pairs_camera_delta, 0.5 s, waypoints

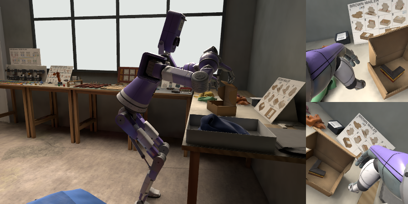R 480 -134 1360, 4 98 21, 99 -7 11, 56, tips 15 11 125, 21 81 126, 4 82 125, -12 82 122. L 495 -104 1651, 0 98 -19, -100 0 -3, 50, tips 15 -14 124, 23 -79 126, 6 -80 125, -10 -41 66. Base. Camera 1165, 2 -98 -20

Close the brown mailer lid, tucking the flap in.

R: position x=+75 y=-45 z=+78 rotation rx=-0.6 ry=+2.8 rz=+4.3 grip=-4 thumb thumb_x=+0 thumb_y=+2 thumb_z=+0 index index_x=+0 index_y=-1 index_z=+0 middle middle_x=+0 middle_y=-3 middle_z=+0 ring ring_x=+0 ring_y=-1 ring_z=+0 | L: position x=+8 y=+55 z=-33 rotation rx=-12.0 ry=-7.8 rz=+2.0 grip=+1 thumb thumb_x=+0 thumb_y=+0 thumb_z=+0 index index_x=+0 index_y=+0 index_z=+0 middle middle_x=+0 middle_y=+0 middle_z=+0 ring ring_x=+0 ring_y=+0 ring_z=+0 | base forward=+0 left=+0 turn_left=+0.0
